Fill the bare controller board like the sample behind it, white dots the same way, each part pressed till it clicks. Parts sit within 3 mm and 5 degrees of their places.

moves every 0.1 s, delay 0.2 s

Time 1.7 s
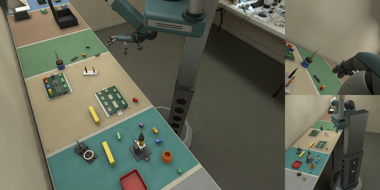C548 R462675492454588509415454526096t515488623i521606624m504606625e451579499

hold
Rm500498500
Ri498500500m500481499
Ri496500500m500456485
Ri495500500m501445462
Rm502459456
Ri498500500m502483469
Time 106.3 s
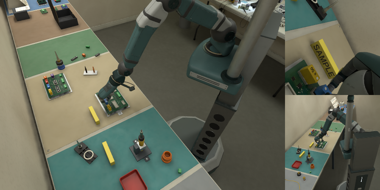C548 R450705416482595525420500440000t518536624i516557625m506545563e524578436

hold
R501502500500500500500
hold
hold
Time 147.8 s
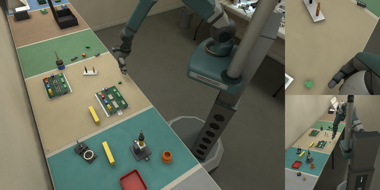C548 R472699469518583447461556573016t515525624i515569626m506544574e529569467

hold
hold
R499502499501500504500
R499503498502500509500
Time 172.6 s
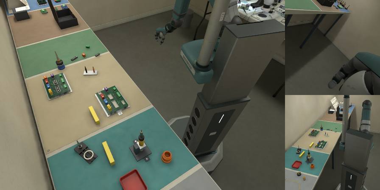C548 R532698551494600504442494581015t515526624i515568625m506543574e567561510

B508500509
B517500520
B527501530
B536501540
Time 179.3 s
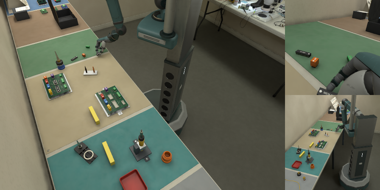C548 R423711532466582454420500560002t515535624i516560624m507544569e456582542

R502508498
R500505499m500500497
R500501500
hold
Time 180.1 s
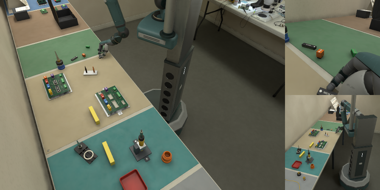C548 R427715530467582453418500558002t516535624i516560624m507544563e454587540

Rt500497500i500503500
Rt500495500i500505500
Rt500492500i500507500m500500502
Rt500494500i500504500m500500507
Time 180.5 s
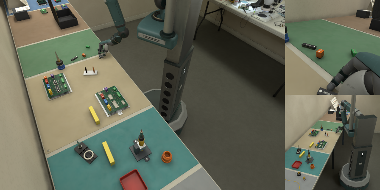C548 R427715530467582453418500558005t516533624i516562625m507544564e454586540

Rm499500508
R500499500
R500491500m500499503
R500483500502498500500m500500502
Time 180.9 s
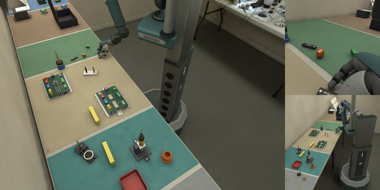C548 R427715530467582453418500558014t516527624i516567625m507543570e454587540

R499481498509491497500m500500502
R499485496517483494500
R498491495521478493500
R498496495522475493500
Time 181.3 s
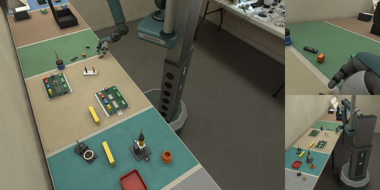C548 R427709529471585456415498553014t516526624i516567625m506543573e458579539

R498497494522474493500
R498497494521473493500
R498498494521472493500
R499499494520471493500
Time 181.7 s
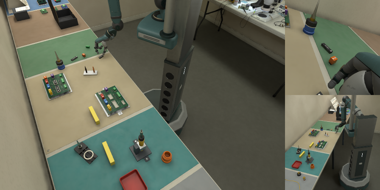C548 R427707528492598479402496519014t516526624i516567625m506543574e464570538

R499499493519471493500
R500499493518471493500
R501499494517470494500
R501499495516469494500
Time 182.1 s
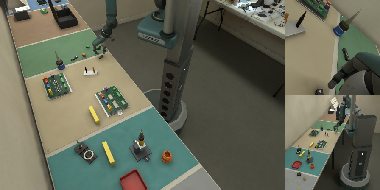C548 R427707527505599509403507477014t516526624i516567625m506543574e468566535

R501499494516469494500
R501499494515469494500
R502500495514469494500
R502500495513468494500
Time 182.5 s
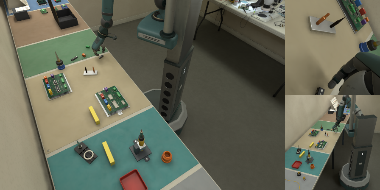C548 R427706526503593535424525440014t516526624i516567625m506543574e469564532

R502500496512467494500
R502500496512467494500
R502500497511467493500
R503499497510467493500
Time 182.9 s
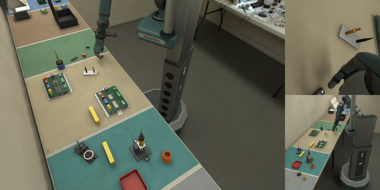C548 R427706525490585552461545419014t516526624i516567625m506543574e470564529

R503499497509467493500
R502499498508467493500
R502499499507467493500
R502499499506467493500
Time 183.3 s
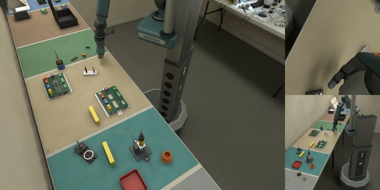C548 R427705523471579555508559419014t516526624i516567625m506543574e470565526

R502499499505468492500
R501499500504471493500
R500499500502479495500
R500499500501487497500
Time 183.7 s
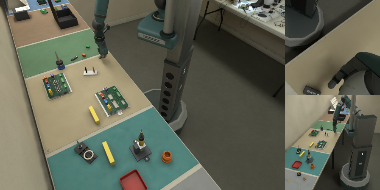C548 R428705522455578544550562440014t516526624i516567625m506543574e470566525

R501499500501494498500
R501499500500498499500
R500500500
hold
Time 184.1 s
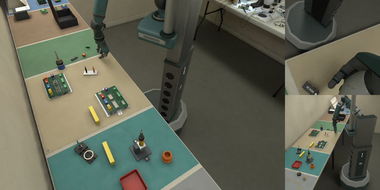C548 R428705522451580535565560454014t516526624i516567625m506543574e469566525

Rt504489501i504497501m499496492
Rt504479500i505479493m499497490
Rt503481500i504479493
Ri500480491
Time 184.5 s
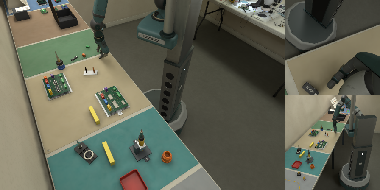C548 R428705522451580535566560454018t518521625i518565625m506541570e469566525

Ri499487492
hold
hold
hold
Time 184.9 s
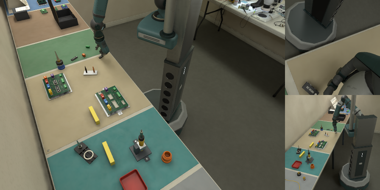C548 R428705522451580535566560454020t519505624i520540614m505540564e469566525

Ri500500499
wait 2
R502507503t500501500
R503516506
R504524509
R504528509
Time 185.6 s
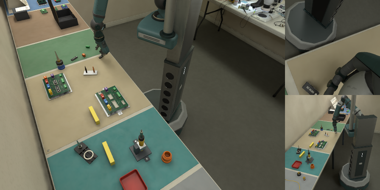C548 R428706522451580535565560454019t519505624i520538612m505540564e469567525

R503524506
R501517502
R501508500
hold
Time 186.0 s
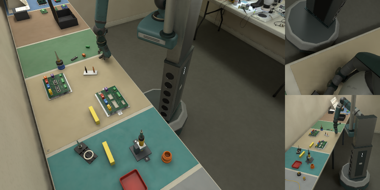C548 R429716525451580535566560454018t519506624i520538612m505540564e463574525

hold
Rt498507500
Rt496505500
Rt496504500
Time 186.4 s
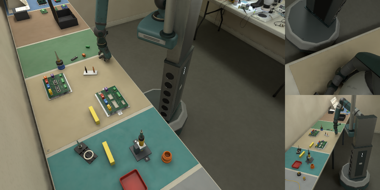C548 R430718525451580535566560454017t519506624i520537611m505540564e462576525

Rt498503500
hold
Rt500503500
hold
Rt500502501
Rt500501501
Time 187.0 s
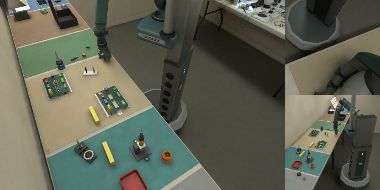C548 R430718525451580535566560454011t515513624i520537611m505540564e462576525

Rt501501501
Rt501502500
Rt501503500
R500501500500501500500
R499501500500504500500
R498500499500509500500
R497500498500515500500
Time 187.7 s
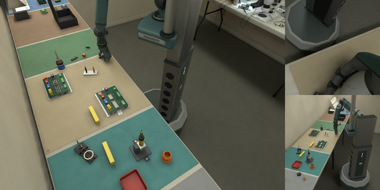C548 R430718525451580535565560453010t516514625i520537611m505540564e462576525

R496501497500520500500
R494501497500524500500
R493501497500528500500
R492501497500530500500
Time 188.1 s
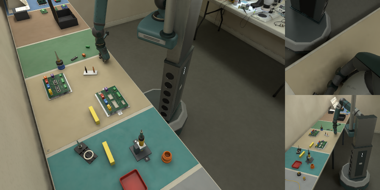C548 R429718525461580546552560439009t516514625i520537611m505540564e462576524

R493501498500530500500
R493501499500530501500
R492500500500530501500
R492501501500530500500
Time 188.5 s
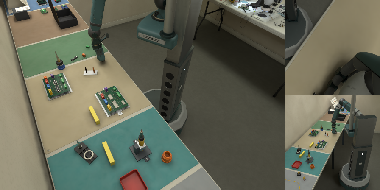C548 R427718524481580557526560424009t516514625i520537611m505540564e460578524

R492501502500530500500
R493501503500530500500t502502500
R493501503500531500500
R493500504500531500500t503502500
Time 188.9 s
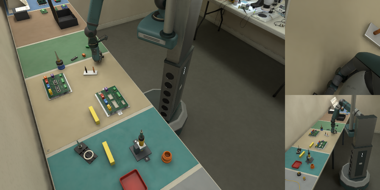C548 R425718525510580559487560421009t516514625i520537611m505540564e459580526

R494500505500530501500
R494501505500530501500t501502500
R495501506500530500500t499502500
R496501506500529500500
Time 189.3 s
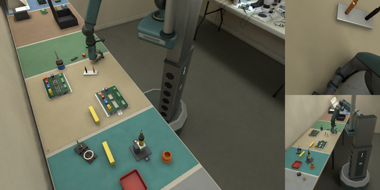C548 R423718526535580549453560435009t518514626i520537611m505540564e458582529

R496501507500529500500
R497501507500530500500
R498501507500530500500
R499501507500530500500
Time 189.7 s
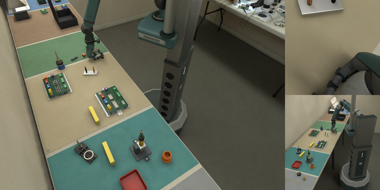C548 R422718528553580529430560461009t516514626i520537611m505540564e457582532

R500501508500530500500
R501501508500530500500
R502501507500529500500
R502501506500526500500
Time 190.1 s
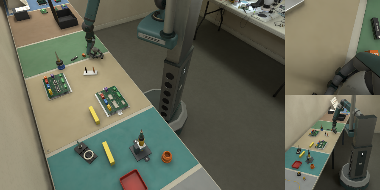C548 R422718530560580503421561496009t516514626i520537611m505540564e456582536

R503501506500522500500
R502501505500517500500t501502500
R502500503500512500500
R501500501500506500500
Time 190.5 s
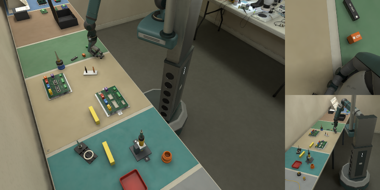C548 R422718531558580482424560524009t516514626i520537611m505540564e457581539

Rt502502500
hold
hold
R501501501500503500500
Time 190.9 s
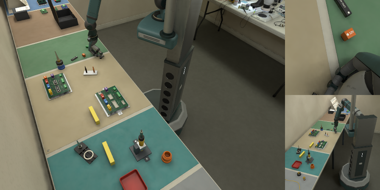C548 R423718531556580477426560530010t517514626i520537611m505540564e457581540

R501501502500507500500
R502501502500508500500
R502501502500508500500
hold
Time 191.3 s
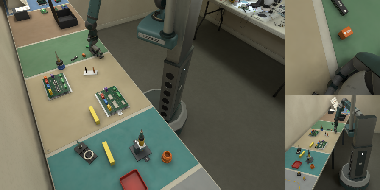C548 R423718532554580474428560535009t518514626i520537611m505540564e457580540

hold
hold
Rt502494500i500501500
Ri500501500
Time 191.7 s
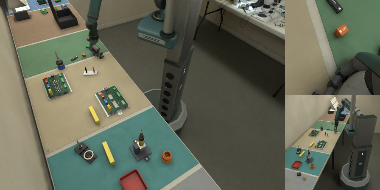C548 R423718532553580471430560539009t518514626i520537611m505540564e457580541

Rt502494500i500500501
Rt501494500i500500501
Rt500495500
Rt499495499
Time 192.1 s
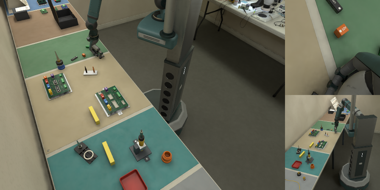C548 R423718532553580471430560539015t520508626i520536611m505540564e457580541

Rt499496499
hold
Rt500498500
hold
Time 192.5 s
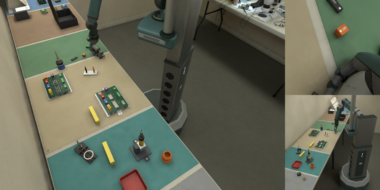C548 R423718532553580471430560539021t519502625i519536611m505540564e457580541

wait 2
R500493500t496504499i500516510m501503510
R499486500t496510500i496532515
R499480500t497511500
R500477500t499515500
R500483500500500502500t500510500i498506501m500501501
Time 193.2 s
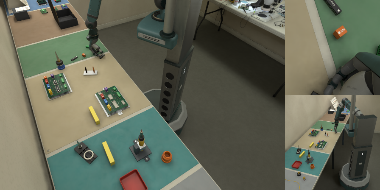C548 R423716532553580471430560539026t516505625i520551620m506542571e458578541

R501491500500501504500t501515498i501491497m500500499
R503497499500501509500t500508500i500501500m500500501
R505499498499501515500t500506499i500498500m500500501
R506500498499501520500t501516496i502488496m500500498
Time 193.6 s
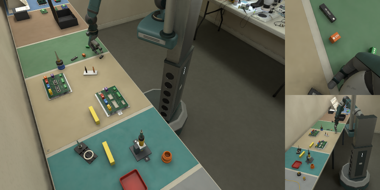C548 R423709532550581470429558539019t516520625i516565625m506543574e462572541

R507500497499501523500t499501500i499503500m500501500
R508500497498501525500t499497501
R508500497498501526500i498510503m500500501
R507500497498501524500
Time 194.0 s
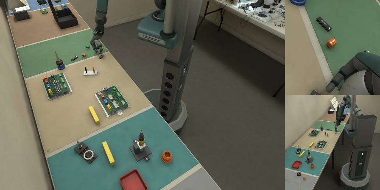C548 R424709531526591469416537539003t516533622i517558623m506543573e466567540

R506502497498501520500
R504508498498501515500
R502513498499501510500
R501513499499500505500
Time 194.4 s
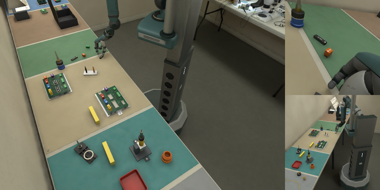C548 R426709530493594466409508540015t515526624i515568626m506544574e463571539

R500510500
R500506500
hold
hold
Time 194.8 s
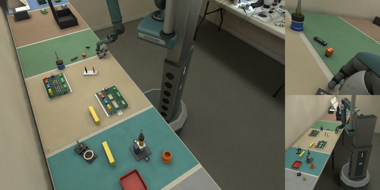C548 R427714529485592465409500540015t515526624i515567626m506544574e458579539

Rt500505500i500494500
hold
Ri500493500
Rt500505500i501493500
